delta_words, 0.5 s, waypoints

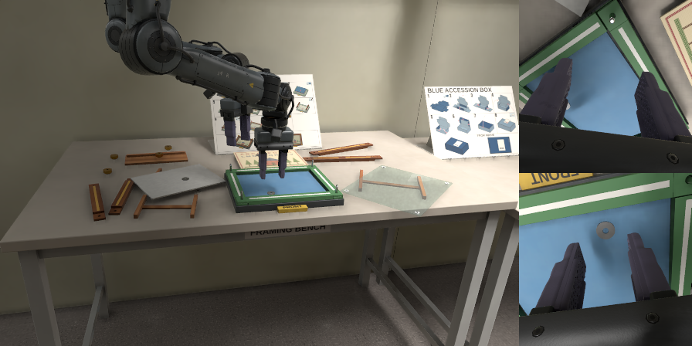R 44 399 1010, 0 100 0, -98 0 -21, 42. L -53 344 1137, 6 100 -4, 54 0 84, 61. Base. Camera 485, 1 37 93, 100 -3 0

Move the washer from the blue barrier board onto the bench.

R right 1 down 51 tipaway 0 L right 0 B500500500
